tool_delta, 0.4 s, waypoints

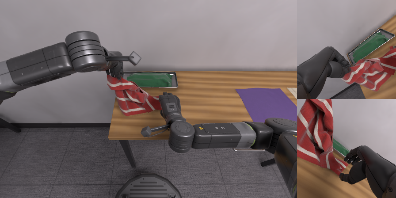R 63 490 338, -5 86 50, -8 -50 86, 40, tips 14 19 125, 21 74 126, 4 74 126, -12 75 122, -28 77 109. L -111 349 384, 1 99 12, -7 12 -99, 0, tips 14 -42 124, 20 -52 126, 2 -48 126, -13 -47 122, -28 -49 110. Base. Head 0 50. Camera 1379, 0 79 61, 100 0 0

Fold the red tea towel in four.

R500500500500500500501t500500500m500500499r500500500l500500500 L510494447520501506501t504471485i500519492m503509495r500500500l500500500 B500500500
